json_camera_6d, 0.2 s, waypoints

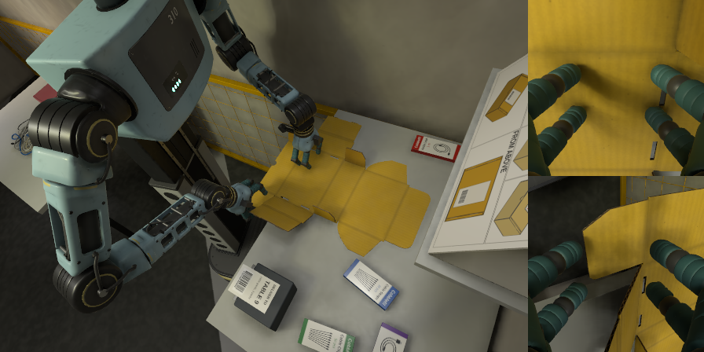R -26 75 948, 51 13 85, 36 -93 -8, 48, tips 18 -32 131, 19 32 131, -19 32 131, -19 -32 131. L 148 -64 1016, 22 52 82, 53 -77 35, 49, tips 19 32 131, 19 -33 131, -19 -32 131, -19 32 131. Base. Camera 854, -22 -52 -82
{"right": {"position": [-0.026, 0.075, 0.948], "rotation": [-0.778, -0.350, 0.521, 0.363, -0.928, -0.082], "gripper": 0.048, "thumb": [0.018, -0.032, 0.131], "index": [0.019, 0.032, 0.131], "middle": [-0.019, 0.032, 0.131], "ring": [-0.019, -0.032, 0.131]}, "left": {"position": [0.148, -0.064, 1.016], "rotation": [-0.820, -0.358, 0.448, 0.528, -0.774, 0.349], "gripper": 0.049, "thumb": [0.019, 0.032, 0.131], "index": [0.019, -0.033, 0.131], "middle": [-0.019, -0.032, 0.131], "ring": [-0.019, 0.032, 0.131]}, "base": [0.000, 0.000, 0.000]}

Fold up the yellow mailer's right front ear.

{"right": {"position": [-0.021, 0.083, 0.962], "rotation": [-0.778, -0.351, 0.521, 0.363, -0.928, -0.082], "gripper": 0.047, "thumb": [0.019, -0.032, 0.131], "index": [0.019, 0.032, 0.131], "middle": [-0.019, 0.032, 0.132], "ring": [-0.019, -0.031, 0.130]}, "left": {"position": [0.149, -0.062, 1.021], "rotation": [-0.818, -0.361, 0.448, 0.532, -0.771, 0.350], "gripper": 0.034, "thumb": [0.019, 0.030, 0.131], "index": [0.019, -0.030, 0.131], "middle": [-0.019, -0.030, 0.131], "ring": [-0.019, 0.030, 0.131]}, "base": [0.000, 0.000, 0.000]}
